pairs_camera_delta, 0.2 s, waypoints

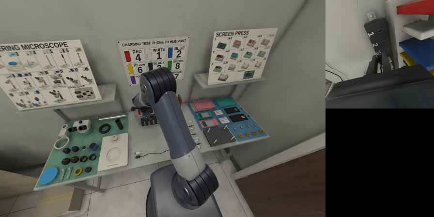R -95 68 839, 21 52 83, -20 -81 55, 15. Base. Head -12 48. Camera 762, 0 -67 -74

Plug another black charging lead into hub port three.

position x=+3 y=-7 z=+21 rotation rx=+3.0 ry=+6.7 rz=-5.4 grip=-15 | base forward=+0 left=+0 turn_left=+0.0 | head pan=-0.1 tilt=+0.0
